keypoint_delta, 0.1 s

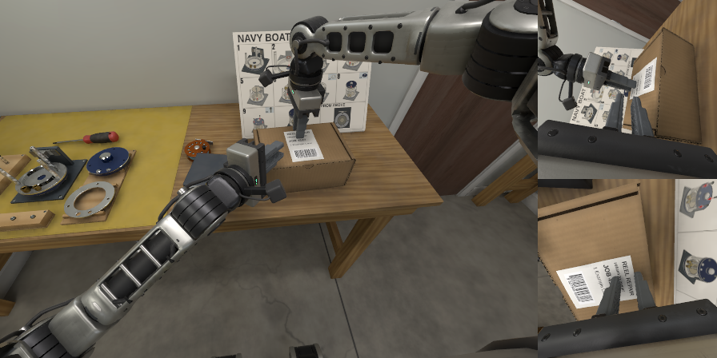R 78 342 462, 0 100 1, -16 -1 99, 23. L 17 303 337, 55 17 81, 3 97 -23, 13. Base. Head -6 49. Camera 456, 0 76 65, 100 0 0

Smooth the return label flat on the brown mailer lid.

R502488487500500495499500504 L458472500500500500499500500 B500500500 E499500
